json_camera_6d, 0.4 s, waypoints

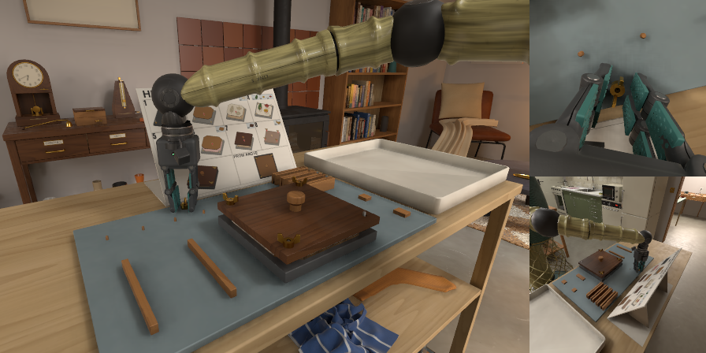R -184 54 689, -1 94 34, -100 1 -5, 26. Base. Camera 1140, 1 -94 -34
{"arm": {"position": [-0.184, 0.054, 0.689], "rotation": [0.054, 0.344, -0.937, -0.999, 0.010, -0.054], "gripper": 0.026}, "base": [0.000, 0.000, 0.000]}

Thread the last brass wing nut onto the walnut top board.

{"arm": {"position": [-0.184, 0.054, 0.689], "rotation": [0.054, 0.344, -0.937, -0.999, 0.010, -0.054], "gripper": 0.000}, "base": [0.000, 0.000, 0.000]}
